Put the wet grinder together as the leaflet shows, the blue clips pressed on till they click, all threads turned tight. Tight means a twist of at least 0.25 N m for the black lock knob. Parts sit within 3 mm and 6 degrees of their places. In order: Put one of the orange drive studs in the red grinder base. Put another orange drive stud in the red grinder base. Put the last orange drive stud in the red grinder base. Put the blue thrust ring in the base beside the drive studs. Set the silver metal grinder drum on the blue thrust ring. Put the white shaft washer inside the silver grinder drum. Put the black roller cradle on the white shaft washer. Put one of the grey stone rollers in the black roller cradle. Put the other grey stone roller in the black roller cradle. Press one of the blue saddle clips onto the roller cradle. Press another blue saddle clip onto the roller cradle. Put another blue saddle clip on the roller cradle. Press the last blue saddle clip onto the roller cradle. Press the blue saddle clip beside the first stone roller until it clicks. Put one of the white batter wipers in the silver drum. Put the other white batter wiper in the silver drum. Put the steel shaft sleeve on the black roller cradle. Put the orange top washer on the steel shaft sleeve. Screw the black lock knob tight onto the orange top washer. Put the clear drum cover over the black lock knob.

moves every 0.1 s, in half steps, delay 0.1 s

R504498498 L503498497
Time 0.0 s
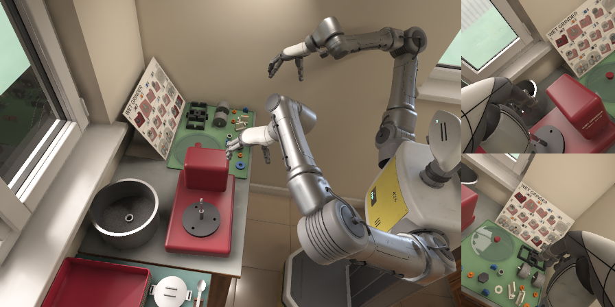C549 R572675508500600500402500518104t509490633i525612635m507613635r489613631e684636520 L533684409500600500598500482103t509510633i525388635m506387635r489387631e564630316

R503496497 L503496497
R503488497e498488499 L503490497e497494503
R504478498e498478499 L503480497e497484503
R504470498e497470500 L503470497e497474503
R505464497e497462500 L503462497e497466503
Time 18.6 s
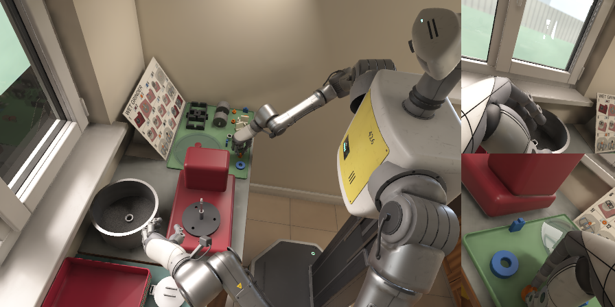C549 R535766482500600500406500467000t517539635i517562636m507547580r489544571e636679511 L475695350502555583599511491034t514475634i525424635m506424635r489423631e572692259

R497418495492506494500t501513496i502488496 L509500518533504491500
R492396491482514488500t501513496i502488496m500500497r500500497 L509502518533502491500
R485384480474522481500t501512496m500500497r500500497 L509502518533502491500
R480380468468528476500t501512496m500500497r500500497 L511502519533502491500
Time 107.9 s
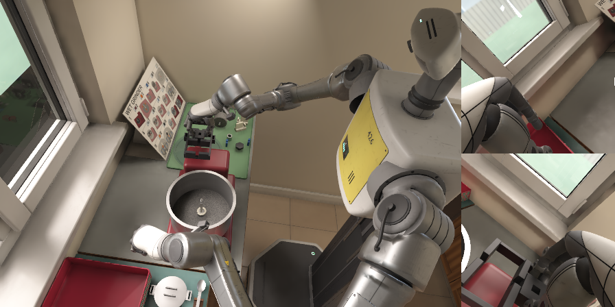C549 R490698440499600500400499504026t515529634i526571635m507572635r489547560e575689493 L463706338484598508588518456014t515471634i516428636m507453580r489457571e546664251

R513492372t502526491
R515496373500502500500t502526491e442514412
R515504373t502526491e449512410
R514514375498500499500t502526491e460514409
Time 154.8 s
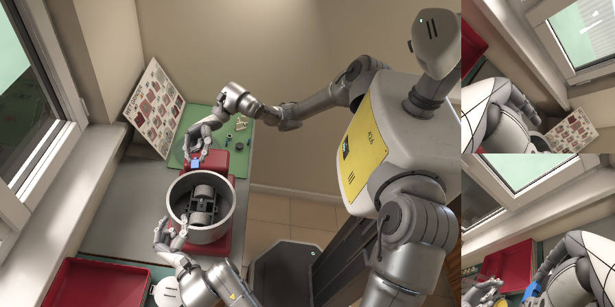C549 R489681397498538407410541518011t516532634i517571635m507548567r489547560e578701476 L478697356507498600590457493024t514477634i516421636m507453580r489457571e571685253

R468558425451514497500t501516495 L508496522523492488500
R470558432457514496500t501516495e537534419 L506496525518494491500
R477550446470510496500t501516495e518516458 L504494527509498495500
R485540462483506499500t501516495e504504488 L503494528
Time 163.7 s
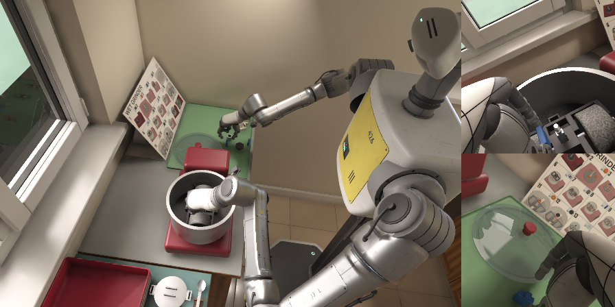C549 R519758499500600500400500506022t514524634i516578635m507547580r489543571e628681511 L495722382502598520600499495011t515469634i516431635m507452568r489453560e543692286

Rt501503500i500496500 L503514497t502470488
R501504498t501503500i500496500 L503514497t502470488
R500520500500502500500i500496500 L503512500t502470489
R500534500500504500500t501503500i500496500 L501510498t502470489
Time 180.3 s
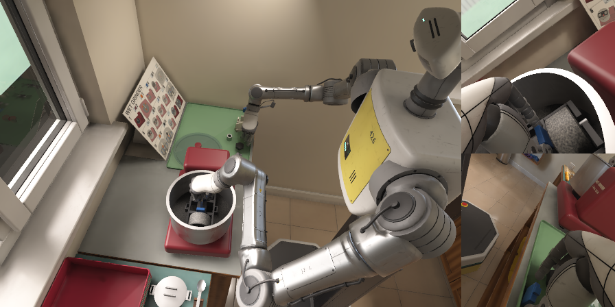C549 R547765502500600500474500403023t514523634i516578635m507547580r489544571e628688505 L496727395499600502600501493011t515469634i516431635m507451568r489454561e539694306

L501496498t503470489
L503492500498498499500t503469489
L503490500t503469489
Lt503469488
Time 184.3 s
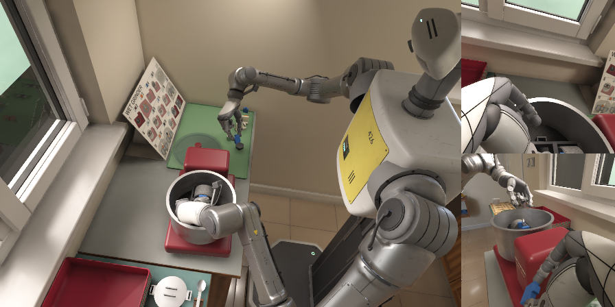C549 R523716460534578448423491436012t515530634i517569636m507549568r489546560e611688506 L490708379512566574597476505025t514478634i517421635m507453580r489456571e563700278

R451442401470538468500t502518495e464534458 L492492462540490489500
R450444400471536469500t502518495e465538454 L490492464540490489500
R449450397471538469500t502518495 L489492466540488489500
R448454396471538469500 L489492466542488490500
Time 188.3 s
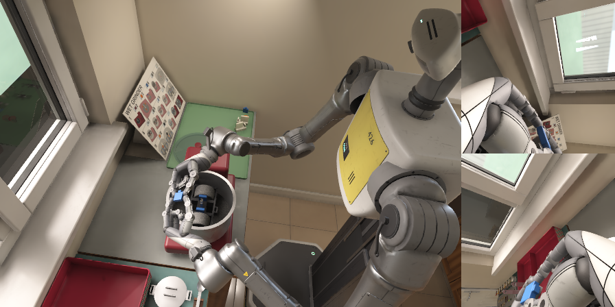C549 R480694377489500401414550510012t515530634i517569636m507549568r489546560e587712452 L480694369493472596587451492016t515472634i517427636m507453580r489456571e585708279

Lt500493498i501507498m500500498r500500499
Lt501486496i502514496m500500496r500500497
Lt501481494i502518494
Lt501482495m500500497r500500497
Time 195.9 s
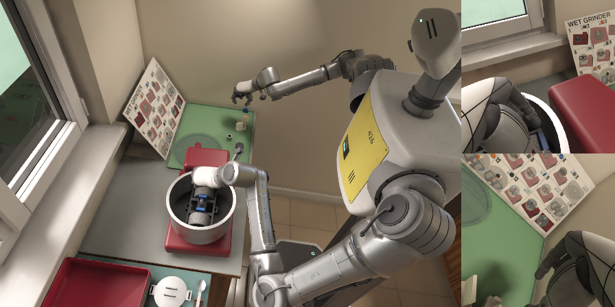C549 R536741544504597524403498525023t514523634i517579636m507547580r489543571e641662520 L498721409504592539600499491022t514476634i516422635m507453580r489457571e551703308

R539558575525508492500e496544476
R533560558518506494500
R519554531511502496500
R507544511
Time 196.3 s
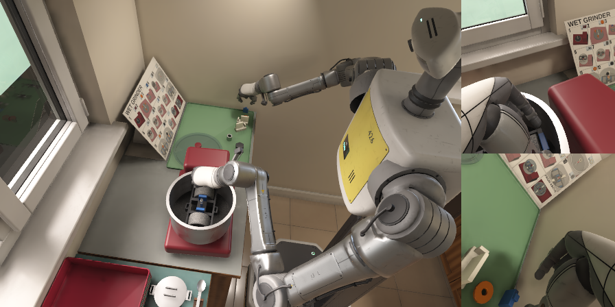C549 R544754560512592537404500529023t514523634i517579636m507547580r489543571e640670516 L498721409504592539600499491022t514476634i516422635m507453580r489457571e551703308

R500524497
R501506496
R503498497502502501500
hold
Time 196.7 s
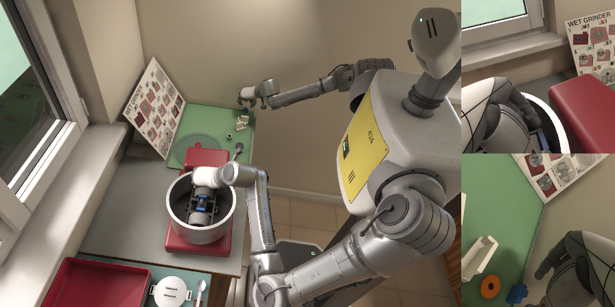C549 R544758560512591539404500529023t514523634i517579636m507547580r489543571e639675513 L498721409504592539600499491022t514476634i516422635m507453580r489457571e551703307

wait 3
R501496498
R500494500
hold
hold
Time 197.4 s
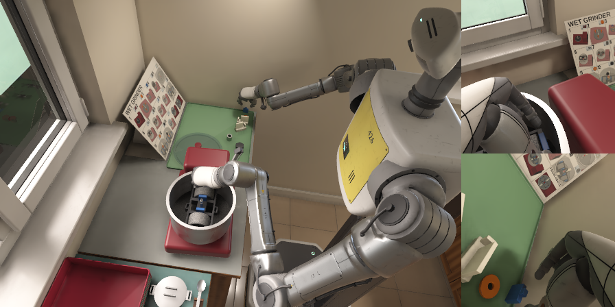C549 R544758560512591539405500530023t514523634i517579636m507547580r489543571e639675513 L498721409504592539600499491022t514476634i516422635m507453580r489457571e551703308

R503500497
R501514498
R503528500500502500500
R501532498
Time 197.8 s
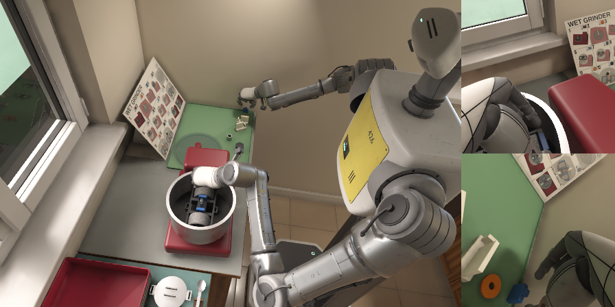C549 R544760561512591539405500530023t514523634i517579636m507547580r489543571e639676513 L498721409504592539600500491022t514476634i516422635m507453580r489457571e551703308

R500528497
R501516498
hold
hold
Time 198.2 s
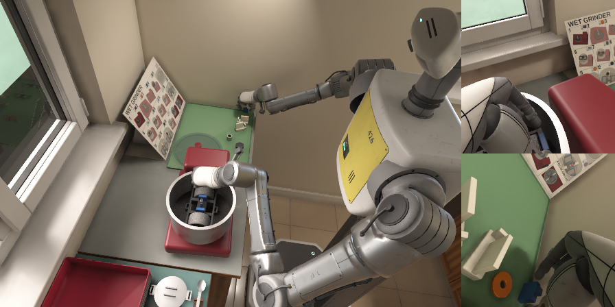C549 R544766561512591539405500531023t514523634i517579636m507547580r489543571e637680510 L498721409504592539600499491022t514476634i516422635m507453580r489457571e551703308

hold
Rt500501500i499497499 L495490491504500501500t499502500i500498500
Rt501505500i500493499 L488480483510500500500e494494479
Rt501508500i499490500 L486476479517500498500
Rt501510500i500490500 L483476476521500496500
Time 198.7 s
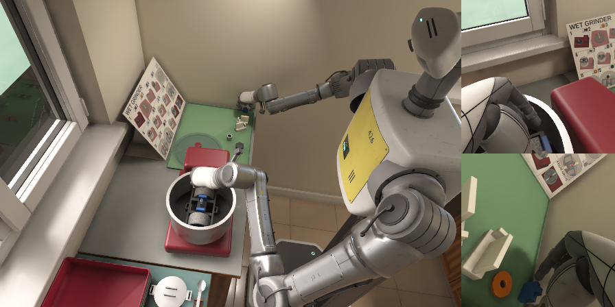C549 R544766561512591539405500531020t514525634i517576635m507547580r489543571e637680510 L497719408504591542600500491024t514477634i516421635m507453580r489457571e550703305

Rt500502500i500498500 L481474472525500497500
R501496498t500507498i501493497m500500498r500500498 L478470470530500498500
R501490498t501514496i502486495m500500496r500500497 L478468467532500498500
R503478497t501516495i502485495r500500497 L478468464535500498500
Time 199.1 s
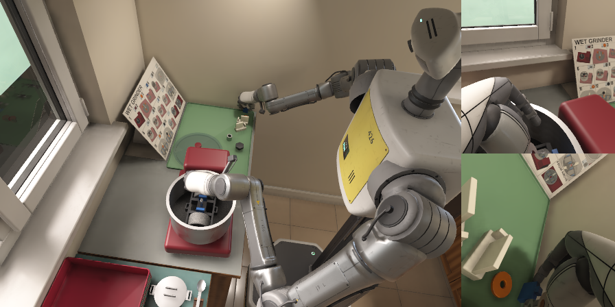C549 R544766561512591539405500531013t515530634i516570635m507547580r489543571e637680510 L492714404506582557600499491025t514478634i516421635m507453580r489457571e553703297

R501456493t501517495i502485495m500500497r500500497 L476468463535500498500
R495434481497500500500t501517496m500500497r500500497 L476466463535500498500
R481426454489500504500t501516496m500500497r500500497 L476466463535500498500e512490456
R468430422481498505500t501516496m500500497r500501497 L475468464537502496500e510488459
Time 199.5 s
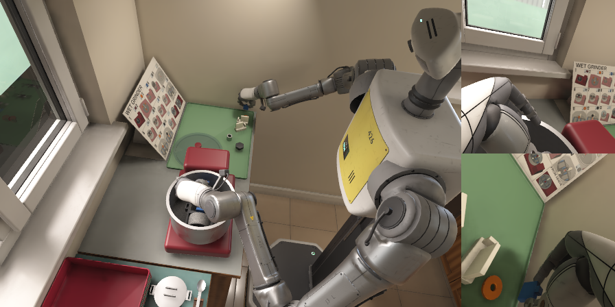C549 R543757559512592538405500531011t515531634i516569635m507547575r489543566e639675513 L487706397508565576600500490025t514478634i516421635m507453580r489457571e558702288

R461436402473498504500t501516495m500500497r500501497 L475468464535502495500e510490465
R458442396468496505500t501516495m500500497r500501497 L475468467534500496500e508490471
R456446392467496506500t501517495m500500497 L475468470534500496500
R456448392465496508500t501516496m500501497r500501498e476474520 L476468476534500496500
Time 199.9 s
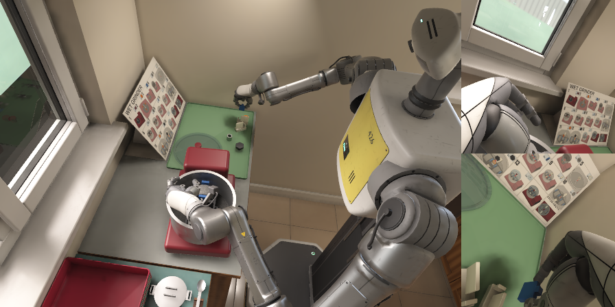C549 R535744540508597522404501529011t515531634i516570635m507547571r489544562e639667518 L482699391510544589599500489025t514478634i516421635m507453580r489457571e560700280

R454450391464496507500t501516496e472482516 L479470485530500498500
R455452394464496507500t501516496m500501498r500502499e470492512 L482474501524498499500
R453454393464496507500t501516495e469502506 L490488515514498498500
R456456392464496507500t501516495e465508502 L501498527508500499500
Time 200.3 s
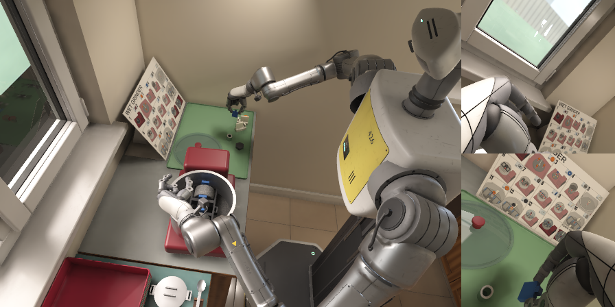C549 R526735517503600498403503526012t515531634i516570635m507548568r489546560e635664521 L477692389511524596599500489025t514478634i516421635m507453580r489457571e559698277

R454456391465496508500t501516495e463516498 L505502522
R453456390465498508500t501516496 L504502514500500500500
R453456390464498510500t501516496
R453458390464496510500t501516496
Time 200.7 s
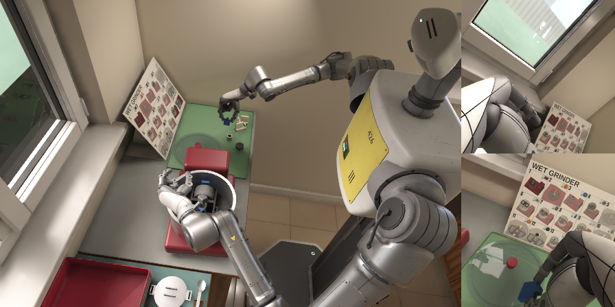C549 R516726494498596474403504523012t515531634i516570635m507548567r489547560e628667520 L477692394511521597599500489025t514478634i516420635m507453580r489457571e559700282

R454460391465496508500t501516495
R454458391465496508500t501516495i503485496
R454460391465496508500t501516495
R454460391465496508500t500516495
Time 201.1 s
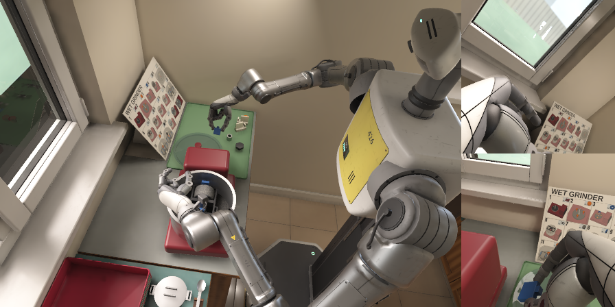C549 R505717470494587451402504519012t515531634i516570635m507548567r489547560e619675516 L477692394511521597599500489025t514478634i516420635m507453580r489457571e559701282

R454460391465496508500t501515495i502484495
R454460391465496508500t500515496
R455460390465496508500t501515496
R454460391465498508500t501515496
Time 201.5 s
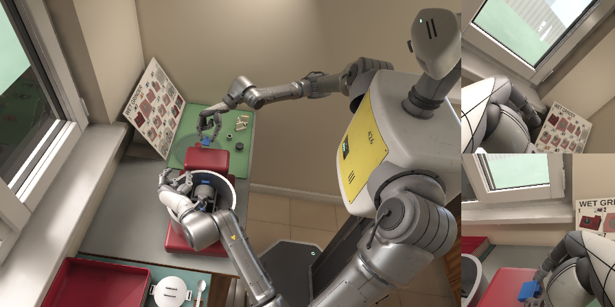C549 R495709447492571430401503515012t515532634i517570635m507548567r489547560e608685508 L477692394511521597599500489025t514478634i516420635m507453580r489457571e559701282

R454460391467498509500t501516495
R456460392467498509500t501516495
R460462400472498506500t501516495
R465466410478498505500t501516496
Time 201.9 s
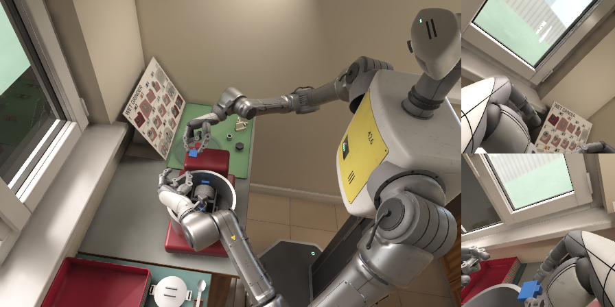C549 R485700423490552415401501512012t515531634i517570635m507548567r489547560e596696495 L477692394511521597599500489025t514478634i516420635m507453580r489457571e560701282

R473472429486498504500t501515496
R482478449490500502500t501515495
R493488474t501516495
R499494492t501516495
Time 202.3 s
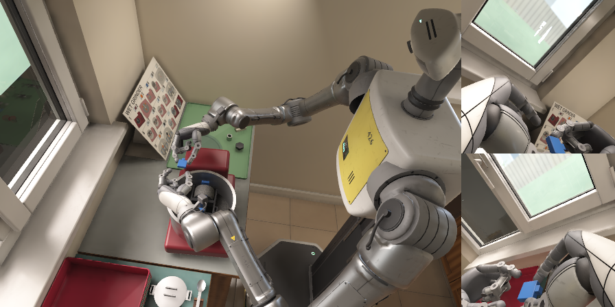C549 R479694408490541409401500511012t515531634i517570635m507548567r489547560e587701484 L477692393511521597599500489025t514478634i516420635m507453580r489457571e560701282

Rt501516496
Rt501516496
Rt501516496
Rt501516495
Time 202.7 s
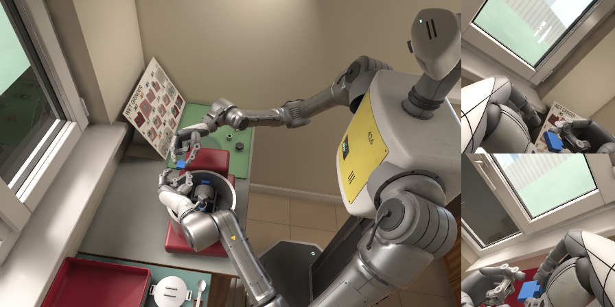C549 R478693407490540409401500511012t515531634i517570635m507548567r489547560e587702482 L477692394511521597599500489025t514478634i516420635m507453580r489457571e560701282

R503500500t501516495
R504500501t501516495
R503500503t501516495
Rt501516495
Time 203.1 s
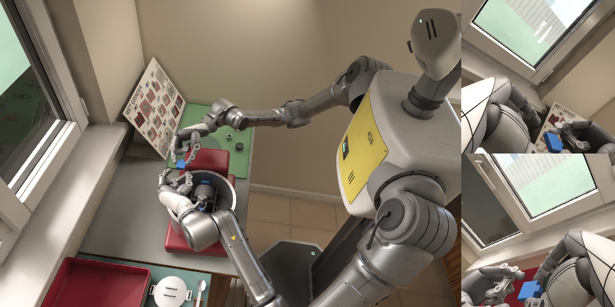C549 R478693407490541409401500511012t515532634i517570635m507548567r489547560e587702482 L477692393511521597599500489025t514478634i516420635m507453580r489457571e560701282

Rt501516495
Rt501516495
Rt501516495 L502500507500500503500
Rt501516495 L505504519499498504500
Rt501516495 L506506528499498504500
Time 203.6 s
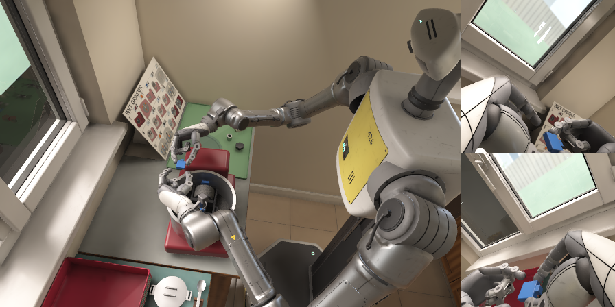C549 R478693407490541409401500511012t515532634i517570635m507548567r489547560e587702483 L477693394510521597599501489025t514478634i516420635m507453580r489457571e560701282

R503498500t501516495 L507506529
Rt501516495 L505502522
Rt501516496
Rt501516496
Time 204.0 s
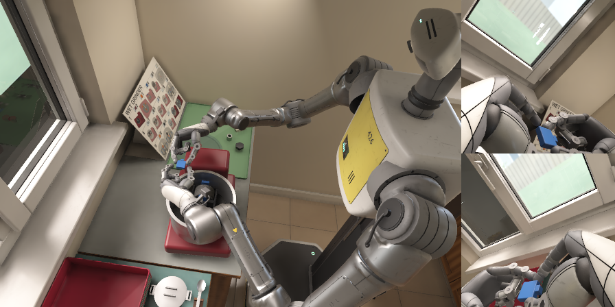C549 R478693407490540409401500511012t515532634i517570635m507548567r489547560e587702482 L477694400509522597599502490025t514478634i516420635m507453580r489457571e561704289

Rt501516495
Rt501516495
Rt501516495 Lt500497500i500503500
Rt501516495 L503500500t501493500i500507500
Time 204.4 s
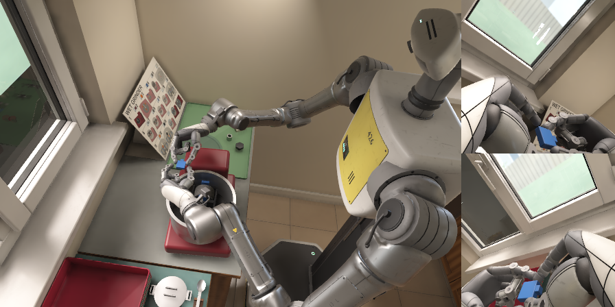C549 R478693407490541409401500511012t515532634i517570635m507548567r489547560e587702482 L477694400509522597599502490025t514478634i516421635m507453580r489457571e561704289

Rt501516495 Lt501490500i500510500
Rt501516495 Lt501493500
Rt501516496 Lt500496499i501505499
Rt501516496 Lt501490497i502510497m500500497r500500497
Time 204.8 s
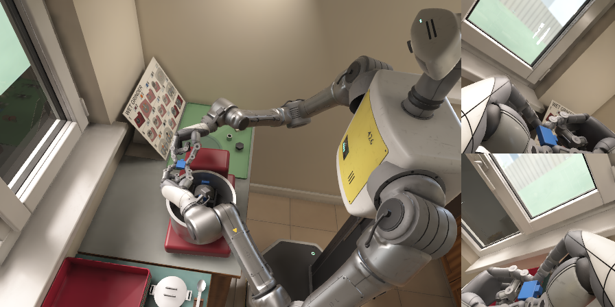C549 R478693407490540409401500511012t515532634i517570635m507548567r489547560e587702483 L477694400509522597599502490013t515471634i516429636m507453580r489457571e561704289

Rt501516496 Lt502483495i503516495
Rt502516495 Lt501482495i502517495m500500496r500500497
Rt501516495 Lt501481494i502518494m500500497r500500497
Rt501516495 Lt502481494m500500497r500500497
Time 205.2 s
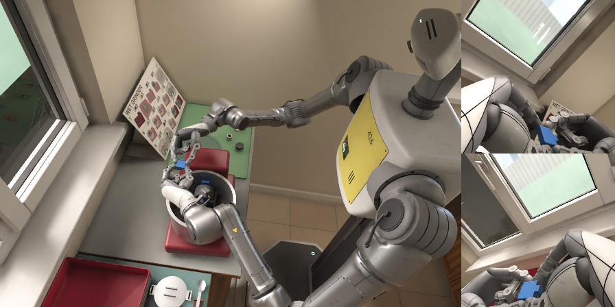C549 R478693407490540409401500511011t515532634i517570635m507548567r489547560e587702483 L477694400509522597599502490012t515469634i516430635m507453576r489456568e561704289

Rt501515496 Lt502481494m500500497r500500497
Rt501515496 Lt502481494m500500497r500499497
Rt501515496 Lt502481494m500500497r500499497
Rt502515496 Lt502481494m500500497r500499497
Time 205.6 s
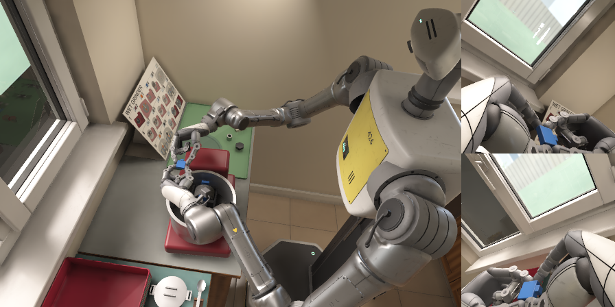C549 R478693407490540409401500511011t516532634i517570635m507548567r489547560e587702482 L477694400509522597599502490011t515469634i516430635m507453572r489456563e561704289

Rt502515496 Lt502481494m500500497r500499498
Rt502515496 Lt502481494m500499497
Rt502515496 Lt502481494r500498499
Rt502516496 L502496501t502481494
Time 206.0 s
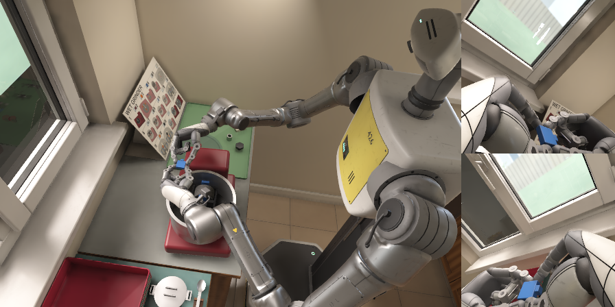C549 R478693407490540409401500511011t516532634i517570635m507548567r489547560e587702483 L477694400509522597599502490012t515469634i516430635m507452568r489454561e561704289

Rt502516496 Lt502481494
Rt502515496i502485496 Lt502481494
Rt502515495 Lt502481494
Rt502515495 Lt502481494
Rt501511497i501488497 Lt502477493i504521493
Rt500504499i500496499 Lt503471490i505527490
Rt500499500i500501500 Lt503470489i505528489
R503498503 Lt503470489i505529488
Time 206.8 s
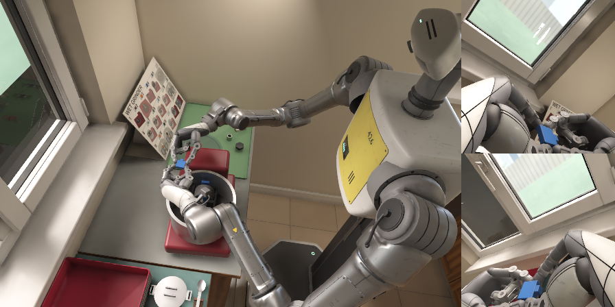C549 R478693407489540409401500512013t515531634i517570635m507548567r489547560e587702483 L477694400509522597599502490011t516468634i517430635m507452568r489453560e561704289

R504494511i500502500 L503496497t503471489
R506486528t500499500 L501494486t503474491i505526490
R509480540503500500500t499497500i500502500 L500494469494500501500t501482494i503518494m500499499
R517484539513498500500t499494500i500505500m500499504r500499503 L505494458480500502500t501487497i502513497
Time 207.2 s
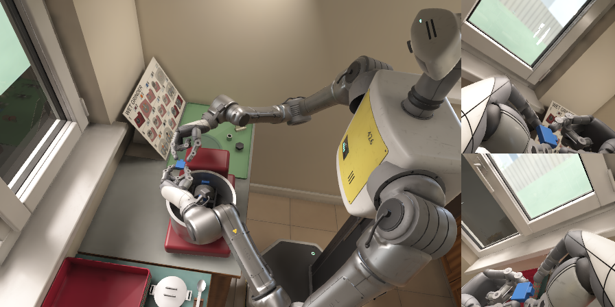C549 R479692411490541409401500512014t515530634i517572635m507548567r489547560e588700485 L477693398509522597599502490011t516468634i517430635m507452568r489453560e561704288

R525492530524494499500m500499506r500497506 L511494455466500504500t501487496
R528504513534492499500i499503500m500500507r500497507 L516500454453500504500t501485496i502515496m500500501
R530512498540492499500t500498500m500500507r500498507 L520504457447500506500t501482495i503519494
R530518488541492497500m500500506 L523508459444500506500t502480493i504522492
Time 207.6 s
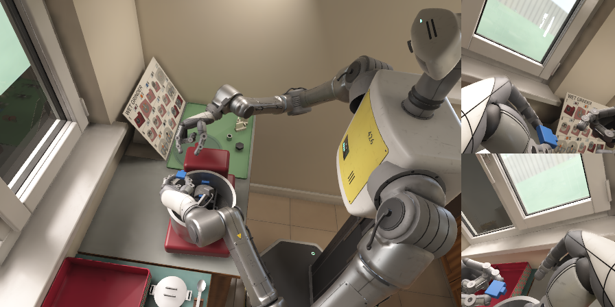C549 R483692417493557418400499508022t514525634i517577635m507548574r489544567e588695493 L479694388508547588599502490012t515468634i516429636m507451567r489453560e558699279

R528520484541492497500m500500502r500500503 L523514462444500506500t502476492i504525491e455454469
R525520484542492498500m500500502 L525516466442500505500t502473490i504527489
R525520484542492498500m500500502 L525520469442500505500t503470489i505529488
R525522482541494497500 L527522470443500503500t503471489
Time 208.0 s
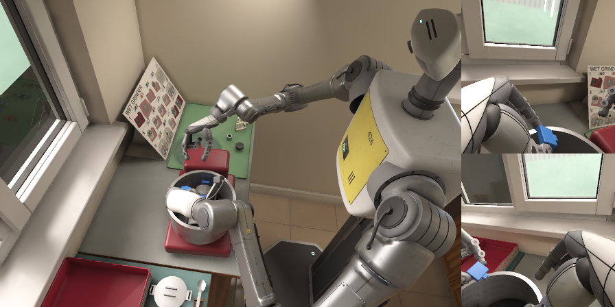C549 R489697415498579439400499502023t514524634i516578635m507547579r489543571e583691495 L484699380505578563600502490011t516468634i516430635m507451568r489453560e551691273

R525524482541494497500 L527524473443500503500t503471489
R524524480542492495500 L527528476442502505500t503471489
R522524482542492495500 L528530479442502505500t503471489i499530487
R519526482541492497500 L526536480442500505500t504471489e453480539
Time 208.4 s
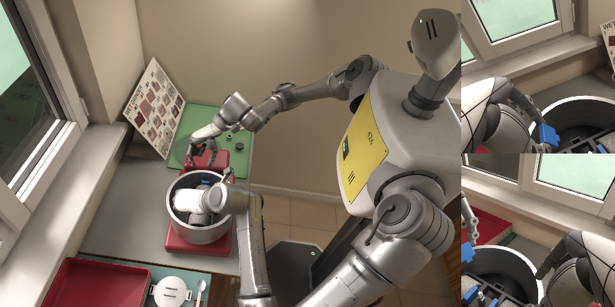C549 R494703412502594465400501497023t514524634i516578635m507547580r489543571e575689493 L489705372502596527599501490010t516468634i523430636m507451568r489453560e542685275

R519528482538492497500 L524538483443500503500t504471489e455484546
R514530486534492499500 L521540486446500503500e461490551
R512532489527494499500 L519544492453500504500e473498550
R508532493517498498500 L513546497469500503500e487504536
